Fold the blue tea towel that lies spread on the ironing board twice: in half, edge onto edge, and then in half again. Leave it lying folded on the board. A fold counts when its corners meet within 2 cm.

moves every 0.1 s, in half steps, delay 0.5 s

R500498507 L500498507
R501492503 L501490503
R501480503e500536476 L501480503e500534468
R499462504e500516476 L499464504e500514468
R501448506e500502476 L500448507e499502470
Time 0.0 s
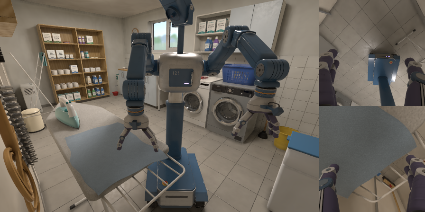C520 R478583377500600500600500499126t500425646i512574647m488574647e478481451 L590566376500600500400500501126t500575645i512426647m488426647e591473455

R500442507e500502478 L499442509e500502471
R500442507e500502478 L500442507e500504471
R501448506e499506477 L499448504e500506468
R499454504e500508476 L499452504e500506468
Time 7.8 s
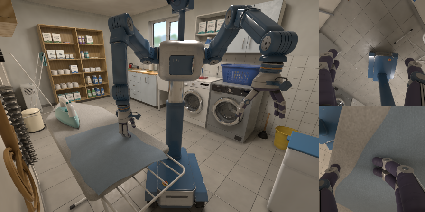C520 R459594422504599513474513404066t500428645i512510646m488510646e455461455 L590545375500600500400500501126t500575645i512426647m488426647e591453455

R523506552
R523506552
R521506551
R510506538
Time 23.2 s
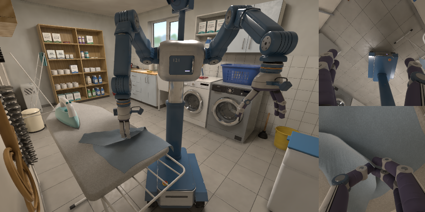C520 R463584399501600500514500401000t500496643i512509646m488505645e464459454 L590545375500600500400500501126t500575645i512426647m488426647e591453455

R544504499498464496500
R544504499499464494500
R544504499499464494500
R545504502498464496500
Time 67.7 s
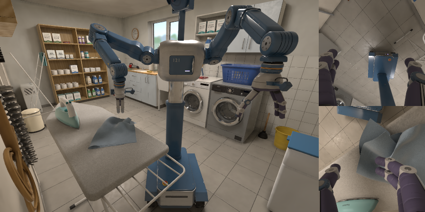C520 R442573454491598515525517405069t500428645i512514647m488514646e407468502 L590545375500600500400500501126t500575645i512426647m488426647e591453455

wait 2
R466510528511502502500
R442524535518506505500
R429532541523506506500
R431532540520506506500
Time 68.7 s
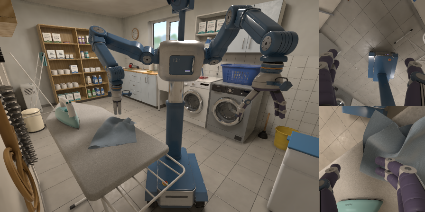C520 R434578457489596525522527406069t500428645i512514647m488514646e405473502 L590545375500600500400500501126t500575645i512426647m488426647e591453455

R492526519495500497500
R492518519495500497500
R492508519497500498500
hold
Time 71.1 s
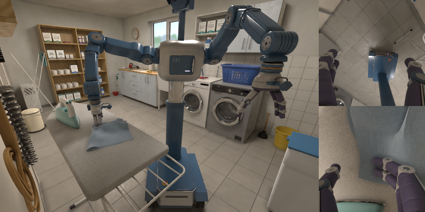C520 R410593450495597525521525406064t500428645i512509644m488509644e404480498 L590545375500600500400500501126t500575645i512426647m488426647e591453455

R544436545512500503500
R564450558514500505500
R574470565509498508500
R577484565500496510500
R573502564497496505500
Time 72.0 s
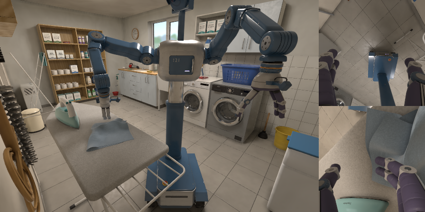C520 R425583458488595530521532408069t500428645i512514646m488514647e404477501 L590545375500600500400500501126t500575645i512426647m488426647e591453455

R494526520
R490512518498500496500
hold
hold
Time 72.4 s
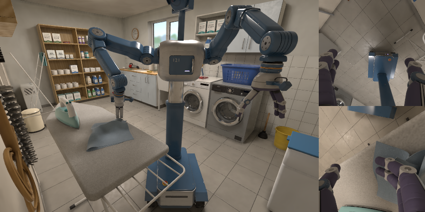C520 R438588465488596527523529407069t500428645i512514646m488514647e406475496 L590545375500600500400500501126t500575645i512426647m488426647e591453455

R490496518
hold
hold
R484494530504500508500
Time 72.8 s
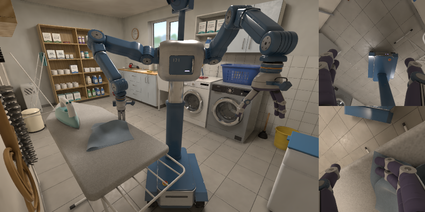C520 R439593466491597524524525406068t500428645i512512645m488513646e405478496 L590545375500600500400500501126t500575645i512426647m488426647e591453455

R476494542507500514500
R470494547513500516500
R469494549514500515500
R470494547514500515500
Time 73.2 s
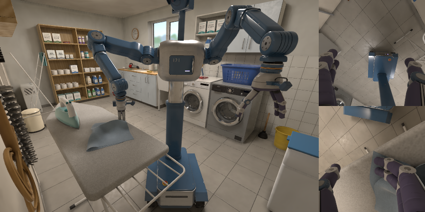C520 R439593466491597524524525406067t500428645i512512645m488512646e405478496 L590545375500600500400500501126t500575645i512426647m488426647e591453455

R470494547515500513500
R467494548515500513500
R470494545514500512500
R476494535
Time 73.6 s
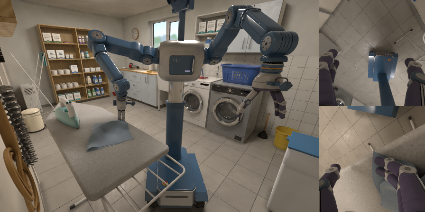C520 R436593471482594529521533408069t500428645i512513645m488515647e406477494 L590545375500600500400500501126t500575645i512426647m488426647e591453455

hold
R488496518503500502500
hold
hold
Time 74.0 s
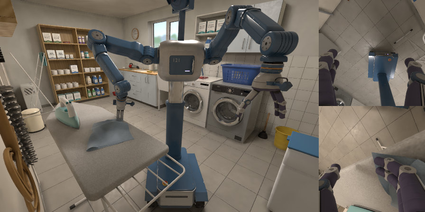C520 R432593477474589537518542411068t500428645i512512645m488515647e407478492 L590546375500600500400500501126t500575645i512426647m488426647e591453455

R490466508502502497500
R493440495503504492500
R501442474497508486500
R506464456491508482500
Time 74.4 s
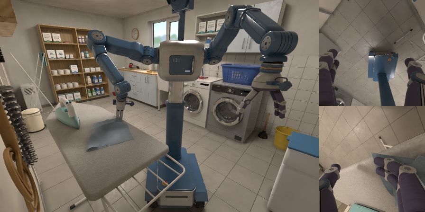C520 R431593478473588538517544412068t500428645i512512645m488515647e407477491 L590545375500600500400500501126t500575645i512426647m488426647e591453455

R511488445483504479500
R511508452476500481500
R505524475479500485500
R496530499485500490500
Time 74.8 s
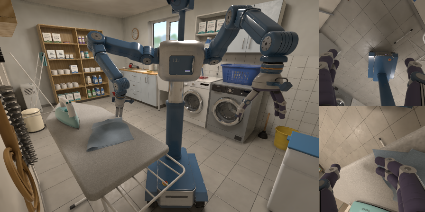C520 R432586474478590538517542411069t500428645i512514646m488515647e404478499 L590545375500600500400500501126t500575645i512426647m488426647e591453455

R491528513490500493500
R493520517493500495500
R493508517
R493498517
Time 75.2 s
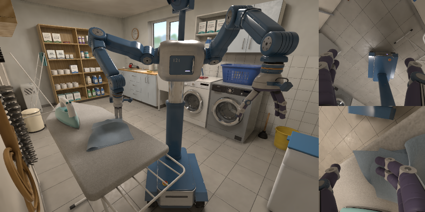C520 R436588461490596526520527406070t500428645i512514646m488515647e406475497 L590546375500600500400500501126t500575645i512426647m488426647e591453455

hold
hold
R487496533505500503500
R484494545512500508500
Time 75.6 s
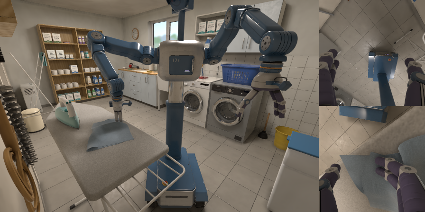C520 R436593460493598520521521404068t500428645i512513646m488513646e404478498 L590545375500600500400500501126t500575645i512426647m488426647e591453455

R481494553514500512500
R480496554514500515500
R480494554514500515500
R478494553515500513500
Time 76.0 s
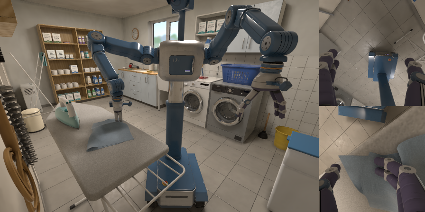C520 R436593461493598520521521405068t500428645i512513646m488513646e404479498 L590545375500600500400500501126t500575645i512426647m488426647e591453455

R478494553514500512500
R480494551512500511500
R478494553512500511500
R478494550512500511500
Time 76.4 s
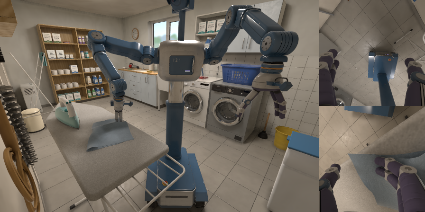C520 R434593467484595527518530406069t500428645i512513646m488515647e406477495 L590545375500600500400500501126t500575645i512426647m488426647e591453455

R482496541510500507500
hold
hold
hold
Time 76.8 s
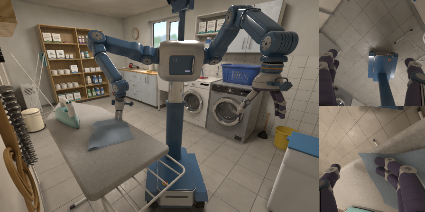C520 R432592474477591534516538409069t500428645i512513645m488515647e405478495 L590546375500600500400500501126t500575645i512426647m488426647e591453455

R484494523509506497500
R481492528515512496500
R479492531512512503500
R478492536507508514500
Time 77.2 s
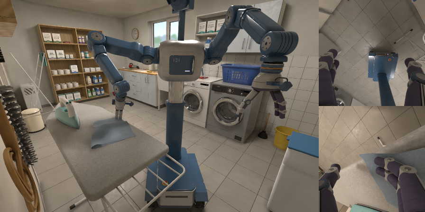C520 R431592476474589537515541410069t500428645i512512645m488515647e406479494 L590546375500600500400500501126t500575645i512426647m488426647e591453455

R477492537504504522500
R478492536503504521500
R481492531
hold
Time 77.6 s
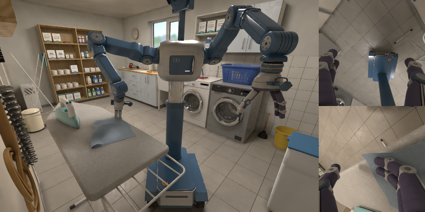C520 R430592478478587543510546412069t500428645i512512645m488515647e405479495 L590545375500600500400500501126t500575645i512426647m488426647e591453455

hold
hold
hold
hold
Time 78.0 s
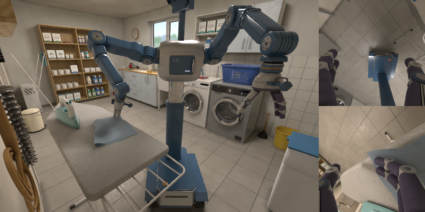C520 R427592482468584545502547412069t500428645i512512646m488515647e407479492 L590546375500600500400500501126t500575645i512426647m488426647e591453455

hold
R493460500503506499500
R498428482502510497500
R503424453493516488500
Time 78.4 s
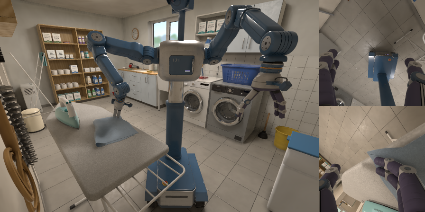C520 R427592482468584545502547412069t500428645i512512646m488515647e406479492 L590545375500600500400500501126t500575645i512426647m488426647e591453455

R507444437485522483500
R510456425482524480500
R513460417482524480500
R518472413481522482500
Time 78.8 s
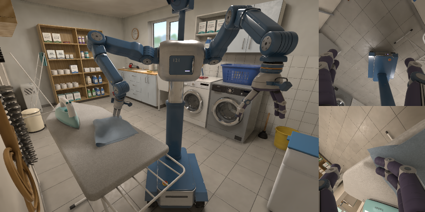C520 R428586479471584546499548412069t500428645i512514646m488515647e406477495 L590545375500600500400500501126t500575645i512426647m488426647e591453455

R524484412479520485500
R530496414478516490500
R533500413479514495500
R534504412479514495500
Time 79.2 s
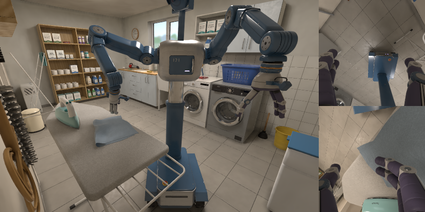C520 R432577461488591539491538408070t500428645i512514646m488515647e409467495 L590545375500600500400500501126t500575645i512426647m488426647e591453455

R533504413479514495500
R527504429483512496500
R520502453488510497500
R509500480
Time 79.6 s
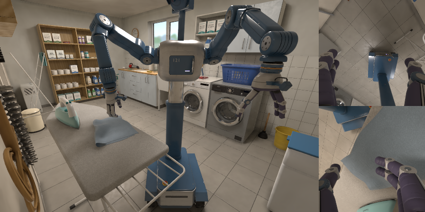C520 R438576441499597526482525405070t500428645i512514646m488515647e424457481 L590545375500600500400500501126t500575645i512426647m488426647e591453455

R500500500
hold
hold
Rt500500501i500510500m500510500
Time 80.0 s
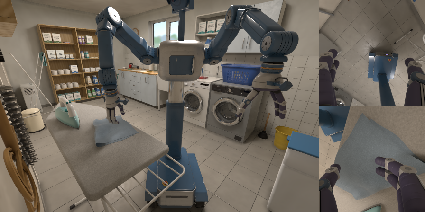C520 R444577424503599515474515405070t500428645i512514646m488515647e436454470 L590545375500600500400500501126t500575645i512426647m488426647e591453455

Rt500498500i500512501m500512501
Rt500497500i500517503m500517503
R496496509t500495499i500517503m500517503
Rt500495499i500518502m500518502
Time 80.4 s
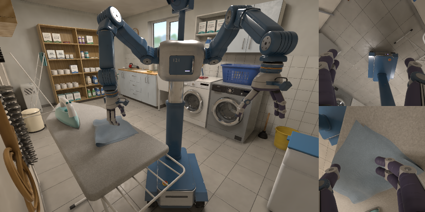C520 R445577423504599514474514404070t500428645i512514646m488515647e437454470 L590545375500600500400500501126t500575645i512426647m488426647e591453455

Rt500494498i500518501m500518501
Rt500492496i500518499m500518499
Ri500518498m500518498
Rt500496498i500518497m500518497
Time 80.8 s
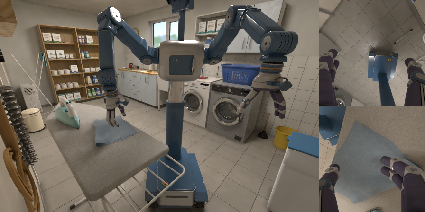C520 R445577423504599514474514404089t500425645i512530649m488531649e437454470 L590545375500600500400500501126t500575645i512426647m488426647e591453455

Ri500515497m500515497
Rt500501500i500511498m500512498
Rt500502501i500508499m500509499
R493498510500498500500t500502501i500506500m500507499
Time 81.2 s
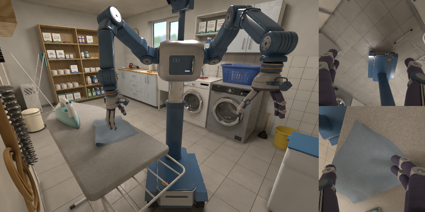C520 R445577423504599514474514404118t500417642i512551649m488552650e437454470 L590545375500600500400500501126t500575645i512426647m488426647e591453455

R488502521497488501500t500502501i500505500m500507499
R483508529493474500500i500505499m500507498
R480510537490466500500i500506498m500507498
R479510539490464500500i500506498m500506498
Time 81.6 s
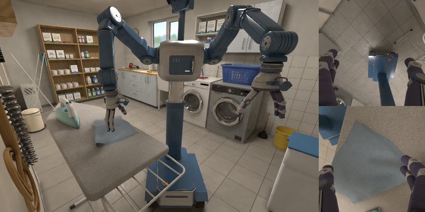C520 R445577423504599514474514404126t500416642i512566647m488568647e437454470 L590545375500600500400500501126t500575645i512426647m488426647e591453455

R479510539493466500500i500505499
R479508539493466500500i500504499
R479508539493466500500i500504499
R479510541490464500500
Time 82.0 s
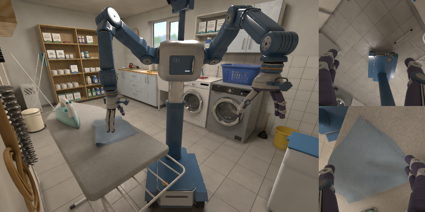C520 R443579426503600510489510401126t500418643i512573646m488576645e431455474 L590545375500600500400500501126t500575645i512426647m488426647e591453455

R480510544493464500500
R480512544493466500500
R479520549496464499500
R481528550497466501500
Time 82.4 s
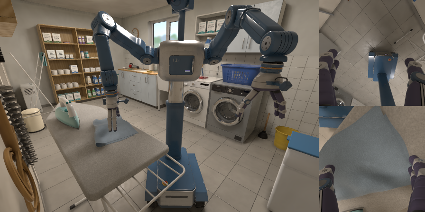C520 R440581431502600503515503401126t500418643i512579644m488580644e421459482 L590546375500600500400500501126t500575645i512426647m488426647e591453455

R482532548500470500500
R486532541503478499500
R490530532503488499500
R494522523
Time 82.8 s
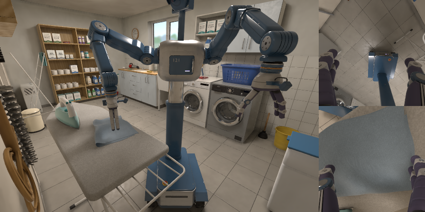C520 R437585436502600497539497408126t500418643i512581644m488580644e409470494 L590545375500600500400500501126t500575645i512426647m488426647e591453455

R496510517
R495502518
hold
hold
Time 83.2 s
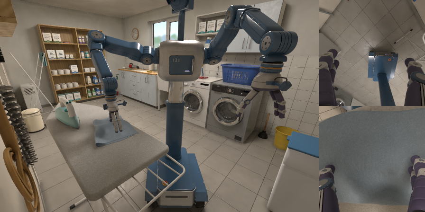C520 R435593441503600497554496416126t500418643i512581644m488580644e405477497 L590545375500600500400500501126t500575645i512426647m488426647e591453455

hold
hold
R501500498497510498500
R504500481497520498500
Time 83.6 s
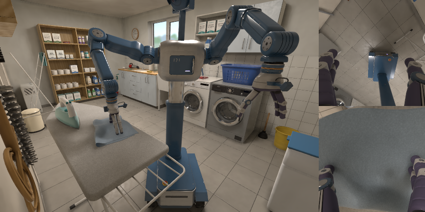C520 R435594441501600499554498416126t500418642i512581644m488580644e407475494 L590546375500600500400500501126t500575645i512426647m488426647e591453455

R507500468497526498500
R509498465497526498500
R511498466498526499500
R510500471498526499500
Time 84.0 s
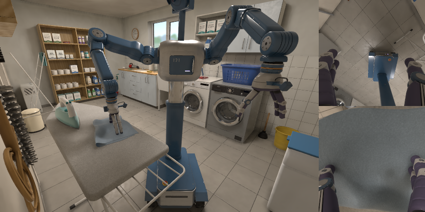C520 R435594440501600499552498415126t500417642i512581644m488580644e408474492 L590545375500600500400500501126t500575645i512426647m488426647e591453455

R511498473497528498500
R510498478497530498500
R511500481498530499500
R514500480498530499500
